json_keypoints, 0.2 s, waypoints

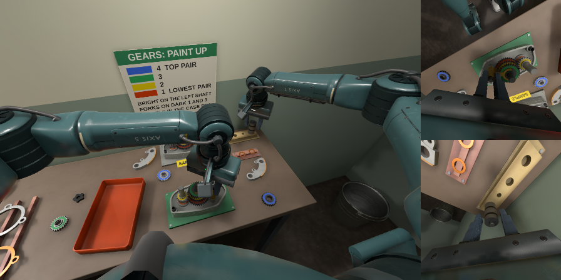R 587 -333 63, 17 -16 -97, 68 73 0, 39. L 340 -95 95, 0 0 -100, 64 77 0, 14. Base. Camera 108 -22 497, 70 -20 -69, -27 -96 0
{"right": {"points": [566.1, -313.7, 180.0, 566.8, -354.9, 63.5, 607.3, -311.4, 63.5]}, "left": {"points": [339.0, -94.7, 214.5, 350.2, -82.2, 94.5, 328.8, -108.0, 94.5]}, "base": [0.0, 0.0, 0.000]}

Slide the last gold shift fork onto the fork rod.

{"right": {"points": [566.8, -313.8, 178.8, 567.4, -355.0, 62.3, 607.9, -311.5, 62.2]}, "left": {"points": [339.3, -94.6, 212.0, 346.0, -87.3, 92.0, 333.2, -102.7, 92.0]}}
